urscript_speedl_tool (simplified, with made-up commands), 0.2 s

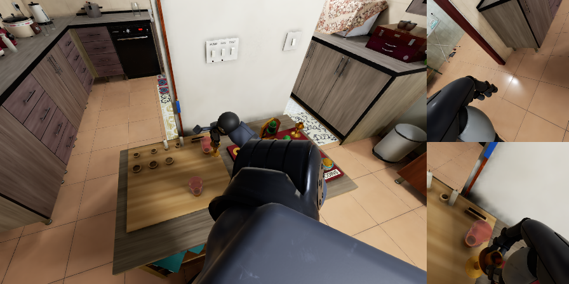R 10 562 526, -1 100 0, -23 0 97, 18, tips 15 29 124, 24 62 125, 6 62 125, -10 43 56, -22 42 51. L -469 429 -211, 0 100 0, 96 0 -29, 96, tips 15 12 123, 21 -106 124, 4 -106 125, -13 -107 122, -28 -104 102. Base. Head -61 47. Camera 726, 0 73 68, 100 0 0

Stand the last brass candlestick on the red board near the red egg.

right: speedl(in_tool([-0.232, 0.036, 0.011, 0.01, -0.03, 0.38]), a=5)
right: rq_move(247)
right: set_thumb([0.000, 0.000, 0.000])
right: set_index([0.000, 0.000, 0.000])
right: set_middle([0.000, 0.000, 0.000])
right: set_ring([0.000, 0.000, 0.000])
right: set_little([0.000, 0.000, 0.000])
left: speedl(in_tool([0.000, 0.000, 0.000, 0.00, 0.00, 0.00]), a=5)
left: rq_move(0)
left: set_thumb([0.000, 0.000, 0.000])
left: set_index([0.000, 0.000, 0.000])
left: set_middle([0.000, 0.000, 0.000])
left: set_ring([0.000, 0.000, 0.000])
left: set_little([0.000, 0.000, 0.000])
set_base([0.000, 0.000, 0.00])
set_head([0.00, 0.00])
